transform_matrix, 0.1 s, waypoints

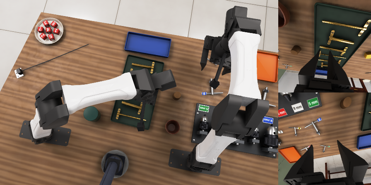R 398 -294 118, 0 1 -100, 4 100 1, 75. L 253 -68 59, 21 -6 -98, 11 99 -4, 28. Camera 92 -77 943, 21 4 -98, 19 -98 0
right matrix: -0.999 0.042 0.001 0.398 0.042 0.999 0.011 -0.294 -0.001 0.011 -1.000 0.118; gripper: 0.075
left matrix: -0.972 0.107 0.211 0.253 0.097 0.994 -0.058 -0.068 -0.216 -0.036 -0.976 0.059; gripper: 0.028

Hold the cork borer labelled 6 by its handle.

left matrix: -0.972 0.110 0.209 0.246 0.101 0.993 -0.057 -0.059 -0.214 -0.034 -0.976 0.041
